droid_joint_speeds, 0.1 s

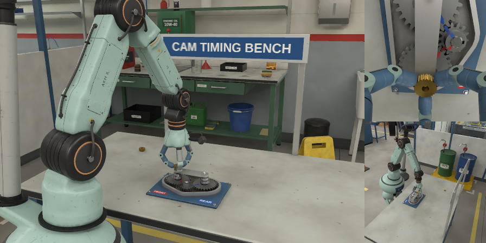R joints 2 16 124 1 33 -168, 377 -11 68, 0 0 -100, -97 25 0, 25, tips 0 -20 133, 18 10 133, -18 10 132. Torso joints 276. Base. Camera -507 -695 581, 77 57 -29, 59 -80 -2

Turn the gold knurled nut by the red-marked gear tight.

[0.00, 0.00, 0.00, 0.00, 0.00, 0.37, 0.93, 0.000, 0.007, -0.018, -0.020, -0.009, -0.032, 0.021, -0.016, -0.018, 0.000, 0.000, 0.000, 0.00]
